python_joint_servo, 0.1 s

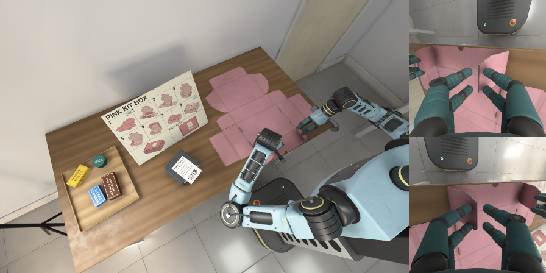R joints 31 45 -35 134 75 -95 -25, 347 -94 86, 0 43 -91, -1 91 43, 18, tips 18 -18 131, 19 16 131, -19 16 131, -19 -17 131. L joints 26 43 -30 134 73 -99 -26, 346 101 86, 1 -42 -91, -1 91 -42, 18, tips 19 17 132, 19 -17 131, -19 -16 131, -19 17 131. Torso joints 631. Base. Camera 225 535 898, 36 -21 -91, -48 -88 1
right.servo_j([0.536, 0.792, -0.614, 2.338, 1.308, -1.657, -0.434])
right.gripper.move(0.018)
right.move_thumb(0.018, -0.018, 0.131)
right.move_index(0.019, 0.016, 0.131)
right.move_middle(-0.019, 0.016, 0.131)
right.move_ring(-0.019, -0.017, 0.131)
left.servo_j([0.455, 0.744, -0.520, 2.347, 1.275, -1.727, -0.452])
left.gripper.move(0.018)
left.move_thumb(0.019, 0.017, 0.132)
left.move_index(0.019, -0.017, 0.131)
left.move_middle(-0.019, -0.016, 0.131)
left.move_ring(-0.019, 0.017, 0.131)
torso.move(0.631)
base.move(0.000, 0.000, 0.000)

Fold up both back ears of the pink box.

right.servo_j([0.517, 0.895, -0.442, 2.361, 1.476, -1.704, -0.483])
right.gripper.move(0.017)
right.move_thumb(0.018, -0.017, 0.131)
right.move_index(0.019, 0.017, 0.131)
right.move_middle(-0.019, 0.017, 0.131)
right.move_ring(-0.019, -0.016, 0.131)
left.servo_j([0.479, 0.891, -0.390, 2.366, 1.478, -1.728, -0.483])
left.move_thumb(0.019, 0.017, 0.131)
left.move_index(0.019, -0.017, 0.132)
left.move_middle(-0.019, -0.017, 0.132)
left.move_ring(-0.019, 0.017, 0.132)
